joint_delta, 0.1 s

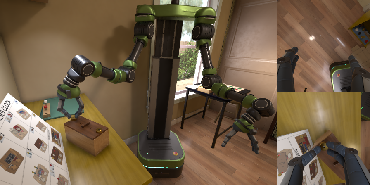R joints 29 35 78 -22 -79 -147, 613 -565 942, -1 1 -100, -43 90 1, 13, tips 0 -16 145, 12 15 146, -12 15 146. L joints 16 22 68 41 -100 58, 613 282 767, 22 -6 -97, -25 -97 0, 126, tips 0 75 145, 12 -74 147, -12 -74 147. Torso joints 615. Base. Camera 1159 -273 1258, -94 2 -34, 1 100 3

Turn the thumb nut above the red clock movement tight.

R517481520603552341499t500500500i500500500m500500500 L500500499500500500500 B500500500
